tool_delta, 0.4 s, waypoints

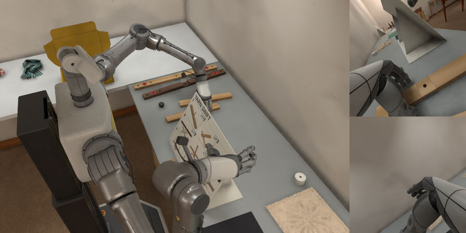R 118 670 567, 26 43 87, 96 0 -29, 104, tips 9 -10 133, 25 112 135, 7 113 135, -11 113 131. L 75 1100 1216, -8 99 -8, -32 5 95, 57, tips 13 -14 134, 25 -88 136, 6 -88 135, -11 -89 132. Base. Camera 1125, -4 69 73, 100 6 0

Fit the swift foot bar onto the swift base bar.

R500500500 L499501508500500500487t501495500i500508500m501508500r500508500 B500500500
